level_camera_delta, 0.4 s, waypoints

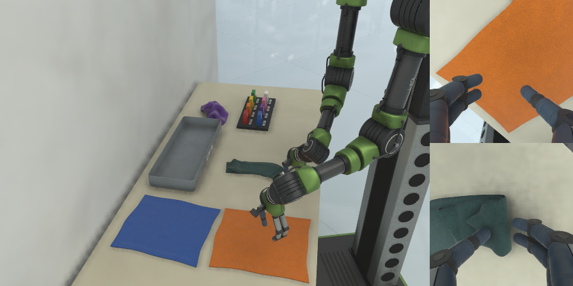R 269 1047 1293, -11 98 18, 50 21 -84, 30, tips 0 -24 145, 12 23 146, -12 23 146. L 144 963 936, 0 100 0, -51 0 86, 52, tips 0 35 145, 12 -34 147, -12 -34 147. Base. Camera 1080, -2 55 83, 100 4 0

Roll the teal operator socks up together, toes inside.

R500512499499500500500t500500500i500500500m500500500 L500500500500500500501t500501500i500499500m500501500 B500500500
